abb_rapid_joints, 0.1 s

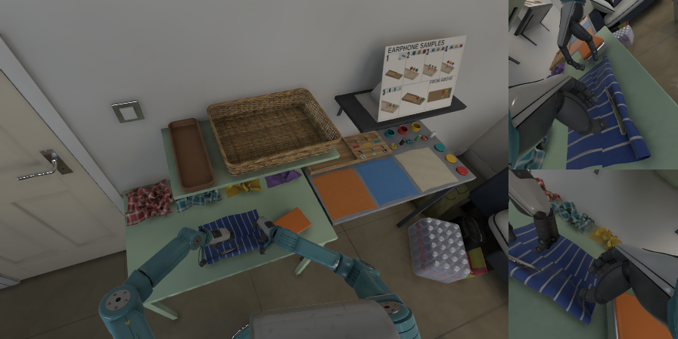R joints 35 27 -49 107 12 -69 58, 513 -93 57, 7 21 -98, 100 1 7, 36, tips 15 22 124, 21 72 125, 4 72 125. L joints 76 30 -95 79 96 -36 -36, 519 61 39, 0 -4 -100, -26 96 -4, 37, tips 15 -21 124, 21 -73 125, 4 -73 125. Torso joints 278. Base. Camera 156 110 1095, 53 -23 -81, -32 -95 6
T_ROB_R: MoveAbsJ [35.1,27.1,-48.8,107.4,11.9,-69.4,57.8], vmax, fine, tool0;
T_ROB_R: g_MoveTo 35.6;
T_ROB_R: Set_thumb [15.4,21.6,124.0];
T_ROB_R: Set_index [20.8,72.3,125.1];
T_ROB_R: Set_middle [4.1,72.1,125.3];
T_ROB_L: MoveAbsJ [75.8,29.8,-94.5,79.3,96.3,-36.4,-36.1], vmax, fine, tool0;
T_ROB_L: g_MoveTo 37.3;
T_ROB_L: Set_thumb [14.7,-20.9,123.9];
T_ROB_L: Set_index [21.3,-73.3,125.3];
T_ROB_L: Set_middle [3.7,-73.1,125.1];
Set_torso [278.3];
Set_base [0.0,0.0,0.0];

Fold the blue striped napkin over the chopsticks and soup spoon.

T_ROB_R: g_MoveTo 35.5;
T_ROB_R: Set_thumb [15.6,21.4,124.0];
T_ROB_R: Set_index [20.8,72.6,125.2];
T_ROB_R: Set_middle [4.1,72.3,125.3];
T_ROB_L: MoveAbsJ [75.1,29.0,-93.6,77.6,97.9,-37.8,-40.7], vmax, fine, tool0;
T_ROB_L: g_MoveTo 37.5;
T_ROB_L: Set_thumb [14.9,-21.5,124.0];
T_ROB_L: Set_index [21.3,-73.4,125.2];
T_ROB_L: Set_middle [3.8,-73.1,125.0];
